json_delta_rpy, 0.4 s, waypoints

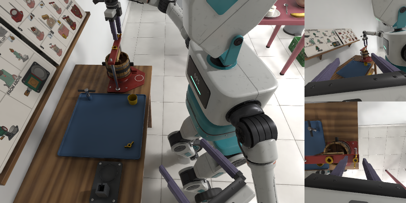R 397 -601 259, 0 0 -100, -44 -90 0, 60. L 290 280 416, 35 -93 -7, -94 -35 -3, 128. Base. Camera 410 475 918, -12 -62 -78, -98 22 -2

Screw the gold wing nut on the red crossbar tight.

{"right": {"position": {"x": -18.0, "y": 48.3, "z": 1.5}, "rotation": {"roll": -2.0, "pitch": -3.3, "yaw": 10.6}}, "left": {"position": {"x": 0.0, "y": 0.0, "z": -0.1}, "rotation": {"roll": 0.0, "pitch": 0.0, "yaw": 0.1}}, "base": {"forward": 0.1, "left": 0.0, "turn_left": 0.0}}
